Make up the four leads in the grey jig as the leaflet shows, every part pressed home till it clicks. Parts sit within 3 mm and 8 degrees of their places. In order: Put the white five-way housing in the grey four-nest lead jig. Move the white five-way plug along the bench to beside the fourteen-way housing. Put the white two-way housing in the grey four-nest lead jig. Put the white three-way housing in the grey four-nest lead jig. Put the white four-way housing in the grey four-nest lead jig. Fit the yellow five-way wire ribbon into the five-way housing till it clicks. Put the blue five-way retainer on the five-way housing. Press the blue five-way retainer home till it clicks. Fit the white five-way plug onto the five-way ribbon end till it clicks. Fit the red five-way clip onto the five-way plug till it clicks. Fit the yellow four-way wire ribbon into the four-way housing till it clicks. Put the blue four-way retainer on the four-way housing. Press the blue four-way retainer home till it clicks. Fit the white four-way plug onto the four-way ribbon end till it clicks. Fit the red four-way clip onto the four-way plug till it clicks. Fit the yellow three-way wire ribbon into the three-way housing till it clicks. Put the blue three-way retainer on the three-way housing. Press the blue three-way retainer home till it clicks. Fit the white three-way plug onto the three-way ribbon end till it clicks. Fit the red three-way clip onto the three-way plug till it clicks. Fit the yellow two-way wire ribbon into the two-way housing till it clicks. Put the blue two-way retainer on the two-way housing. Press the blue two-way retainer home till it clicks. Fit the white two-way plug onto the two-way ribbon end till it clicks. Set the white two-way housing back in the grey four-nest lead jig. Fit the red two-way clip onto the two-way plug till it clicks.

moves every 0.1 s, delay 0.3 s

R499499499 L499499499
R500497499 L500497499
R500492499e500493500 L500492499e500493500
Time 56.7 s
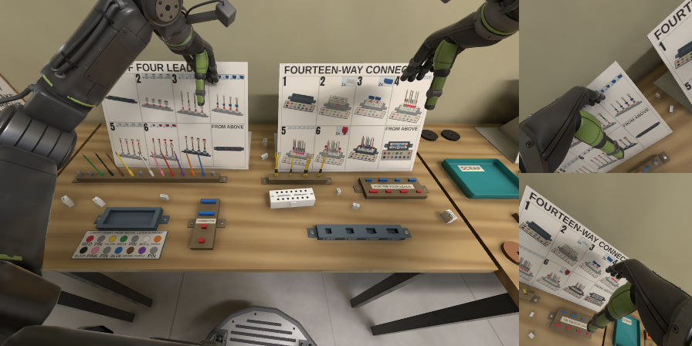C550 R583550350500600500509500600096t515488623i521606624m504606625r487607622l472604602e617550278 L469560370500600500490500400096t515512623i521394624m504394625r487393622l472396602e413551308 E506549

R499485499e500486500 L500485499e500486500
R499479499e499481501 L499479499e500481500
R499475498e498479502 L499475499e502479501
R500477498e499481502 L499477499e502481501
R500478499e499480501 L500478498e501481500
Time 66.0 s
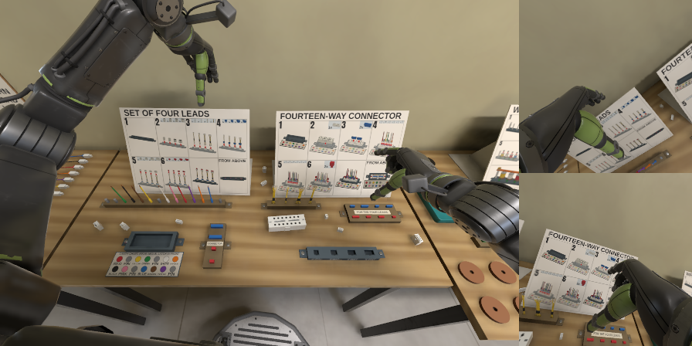C548 R573594333474585545525460588072t515488623i515605624m506544575r490540566l479539560e625589232 L470560375500600500489500401096t515512623i521394624m504394625r487393622l472396602e412551313 E506549

R533527488491494495500i500491499e516455479
R535529488491493493500i500489500e515449485
R536529488491493493500t500503498i500488500e511450491 L499499499
R535529488491493493500t500508499i500493500e506463496
R534528488492492493500t500510500i500495500
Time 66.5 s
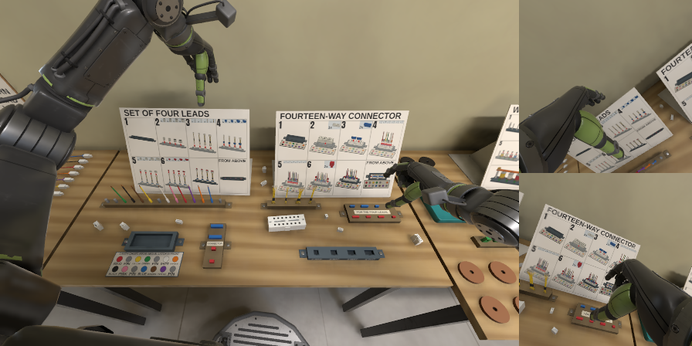C548 R588608328478593530513472595044t515504625i515582625m506544575r490540566l479539560e632569222 L470560375500600500489500401096t515512623i521394624m504394625r487393622l472396602e412552313 E506549

R534529488492492492500t500511500i500496500
R535528487492493492500t500511500i500497500
R535528487492493491500t500503499i500494499m500500499l500500499
R534529487492493491500t500502500i500499500m501500500
R528529489493493492500t500503500i500496500m500500499
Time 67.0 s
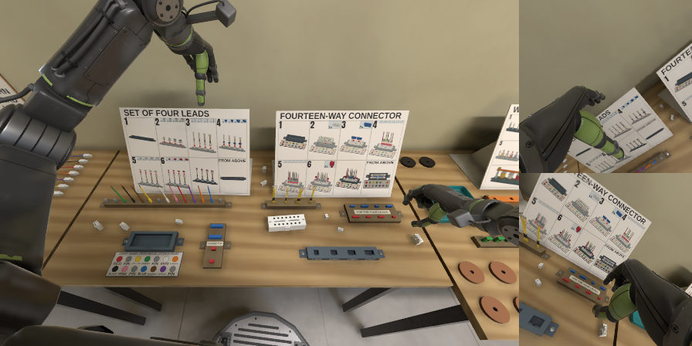C548 R606623322487598514498485599028t515516625i515573625m506544574r490540566l479539560e634559221 L470560375500600500489500401096t515512623i521394624m504394625r487393622l472396602e412551313 E506549

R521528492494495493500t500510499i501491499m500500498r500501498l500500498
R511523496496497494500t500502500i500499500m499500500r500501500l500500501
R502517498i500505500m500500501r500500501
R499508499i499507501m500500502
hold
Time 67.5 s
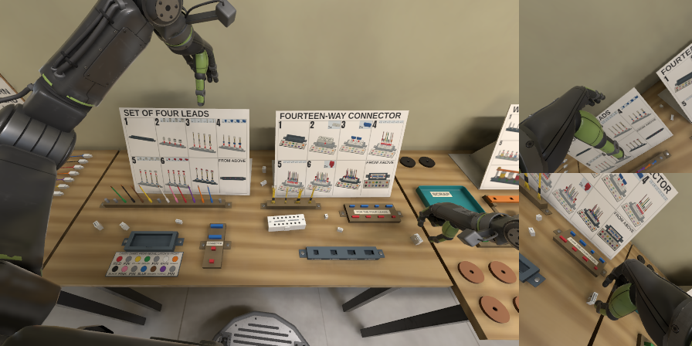C548 R622640316500600500486500599015t515524624i516565625m506543573r490540565l478539558e634546231 L469560375500600500489500401096t515512623i521394624m504394625r487393622l472396602e412551313 E506549

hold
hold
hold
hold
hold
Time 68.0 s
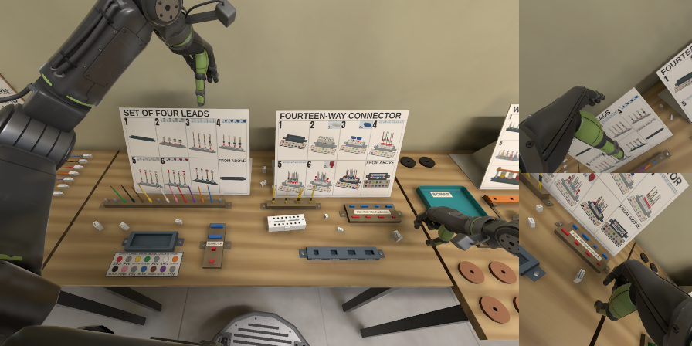C548 R622643316501600500485501599021t515522624i515572626m506543574r490540566l478539560e634544237 L470560375500600500489500401096t515512623i521394624m504394625r487393622l472396602e412551313 E506549

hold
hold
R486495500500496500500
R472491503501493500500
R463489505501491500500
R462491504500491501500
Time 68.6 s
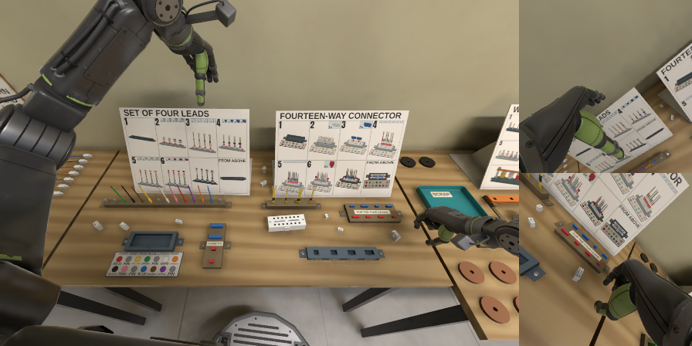C548 R622643316501600499485501599021t515522624i515573626m506543574r490540566l478539560e634544237 L470560375500600500489500401096t515512623i521394624m504394625r487393622l472396602e412551313 E506549

R475500502500494501500
R490510500500497500500
R498509499
R499503499
hold
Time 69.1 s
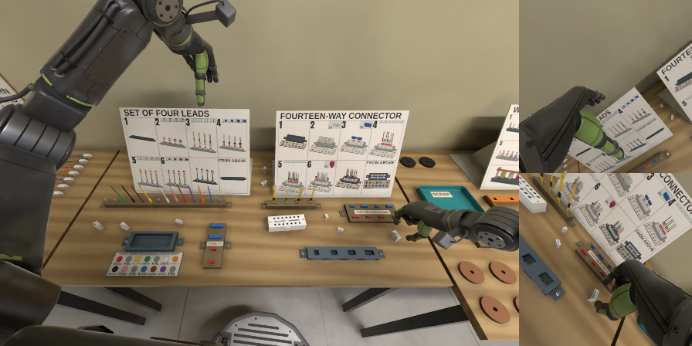C548 R606642318501600500471500596021t515522624i515572626m506543574r490540566l478539560e633543242 L470560375500600500489500401096t515512623i521394624m504394625r487393622l472396602e413551313 E506549

hold
hold
hold
hold
hold
hold
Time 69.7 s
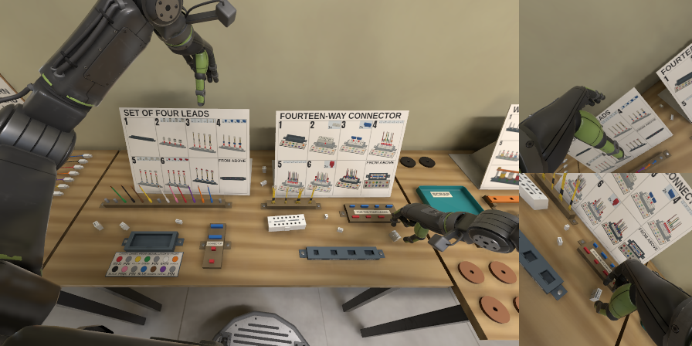C548 R606643318501600500471500596021t515522624i515572626m506543574r490540566l478539560e633544243 L469560375500600500489500401096t515512623i521394624m504394625r487393622l472396602e412551313 E506549

R499503500501500500500
R500508501501501500500e499504507
R502511500501502500500e497499514
R500509500501500500500e495493519
R498505499e496496514
R498501499
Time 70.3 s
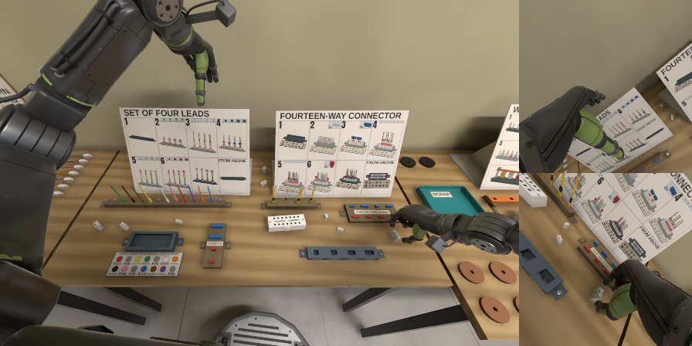C548 R607646319500600501472499596021t515522624i515572626m506543574r490540566l478539560e633545244 L470560375500600500489500401096t515512623i521394624m504394625r487393622l472396602e412551313 E506549

R499499498
hold
Rt500504500i500495500
Rt500505500i500494500
Rt500505500i500493500
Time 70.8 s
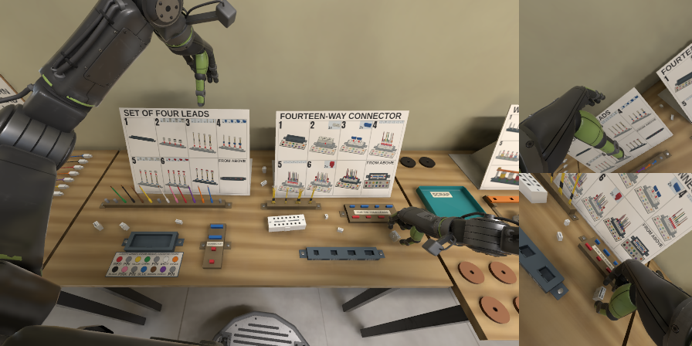C548 R606648318500600501471499596021t515522624i515572626m506543574r490540566l478539560e632544248 L470560374500600500489500401096t515512623i521394624m504394625r487393622l472396602e412551313 E506549

Rt500504500i500493500
Rt499504500i500493500
Rt500501500i500497499
Rt500504499i501494498m500500499r500500499l501500499
Rt501509498i501491497m500500497r500500497l501500497
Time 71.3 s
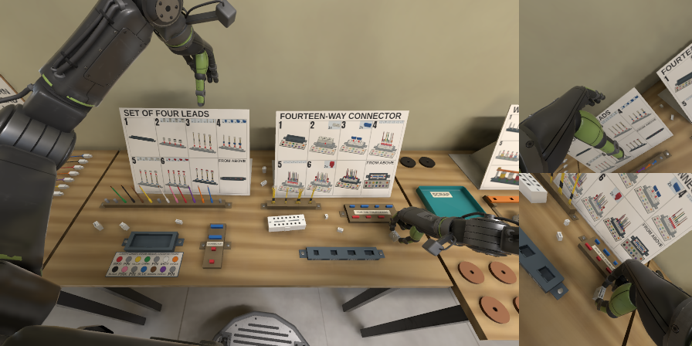C548 R606648318500600501471499596012t515527625i515564626m506543574r490540566l478539560e632544248 L470560375500600500489500401096t515512623i521394624m504394625r487393622l472396602e412551313 E506549

Rt502513497i502489497
Rm500500497r500500497l501500497
Rt501513497i502488497m500500497r500500497l500500497
Rm500500497r500500497
Rm500500497r500500497l500500498
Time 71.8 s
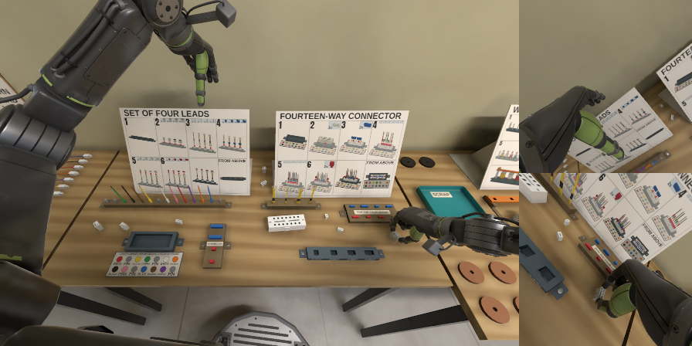C548 R606648318500600501471499596010t516528624i516563626m506544571r490540563l479539557e632544248 L470560375500600500489500401096t515512623i521394624m504394625r487393622l472396602e412551313 E506549

Rt501511497i501489496m500500497r500500497l500501498
R499494499500499500500t501509498i501490497m500500497l500501498
R499489499500497500500t501508498i501491498m500500497r500501498l500501498
R497486499500492500500i501492498m500500497
R494487497500487500500t500507498i501493498m500501498r499501499l500501499
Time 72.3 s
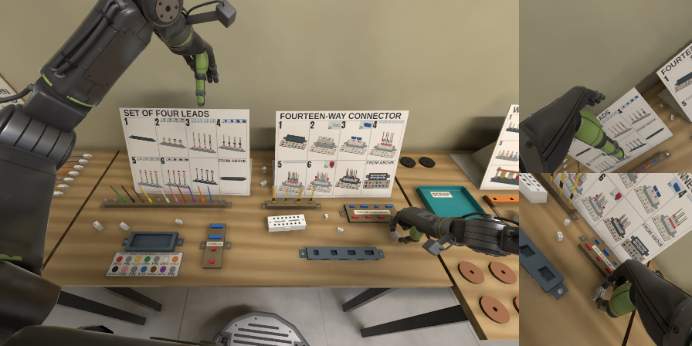C548 R606648318500600501471499596010t515528625i515562626m506544567r491540559l479540553e632544248 L470560375500600500489500401096t515512623i521394624m504394625r487393622l472396602e412551313 E506549

R490489495500484500500r499502499
R487493493499483499500
R485495492499482499500m500500501r500501500l500500501
R484496492500481500500i501494498r500500501
R484496492500481500500t501507499
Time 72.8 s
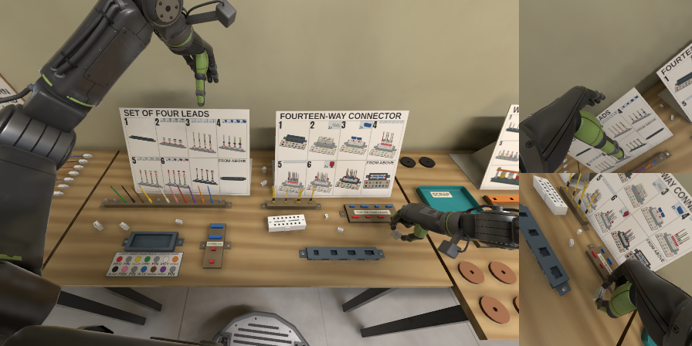C548 R603643317500600502451499587011t515527624i515563626m507545564r490542557l478541552e629535253 L470560375500600500489500401096t515512623i521394624m504394625r487393622l472396602e412551313 E506549

R485496491500482500500m500500501
R485496491499482500500
R484495492499482500500
R484495493500482500500
R485495492500482500500
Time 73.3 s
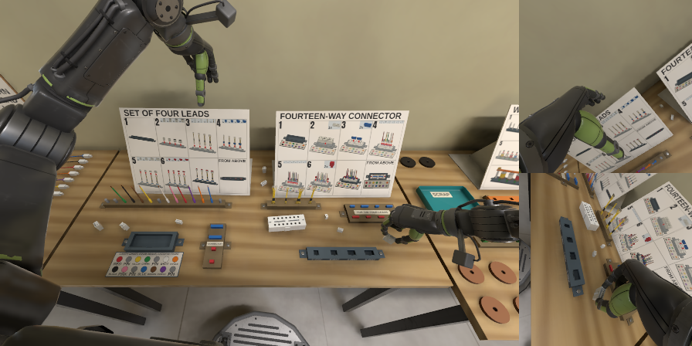C548 R595641312500600501422499563011t515527625i515563625m507545565r490542558l478541553e624529261 L470560375500600500489500401096t515512623i521394624m504394625r487393622l472396602e412551313 E506549

R485494492500482500500
R485493492499482500500
R484494492499482500500
R485495492500482500500
R488500493500483500500
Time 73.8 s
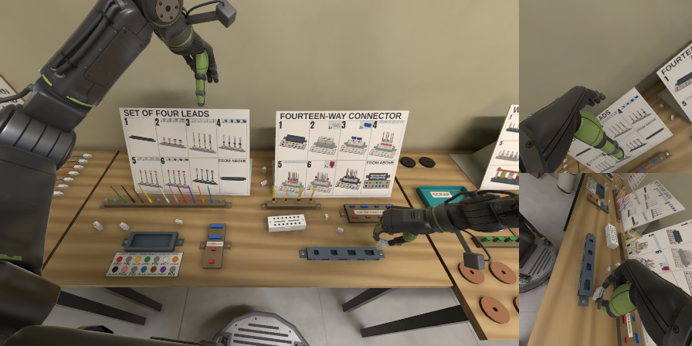C548 R587638309500600501405500533011t515527625i515563625m507545565r490542558l478541553e619525268 L470560375500600500489500401096t515512623i521394624m504394625r487393622l472396602e412551313 E506549

R491505495500485500500
R495510498500489500500e499515509
R498513499500495500500
R500509498
R500502499500500500500
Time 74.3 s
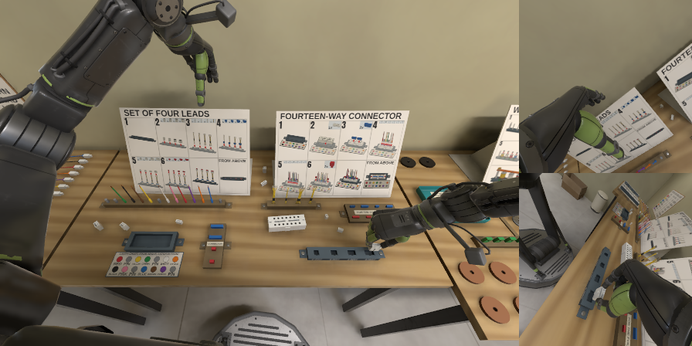C548 R581640306500600501400500504011t515527625i515563625m507545565r490542558l478541553e615526275 L470560375500600500489500401096t515512623i521394624m504394625r487393622l472396602e412551313 E506549

hold
hold
hold
hold
hold
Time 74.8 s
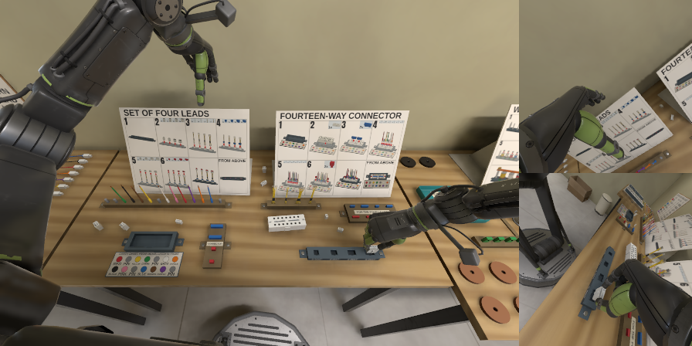C548 R581643306500600500400500503011t515527625i515563625m507545565r490542558l478541553e615528275 L469560374500600500489500401096t515512623i521394624m504394625r487393622l472396602e412551313 E506549

R500502498500499501500
R501504498500498502500
R501504498
R500503499
R500502499
R500501499
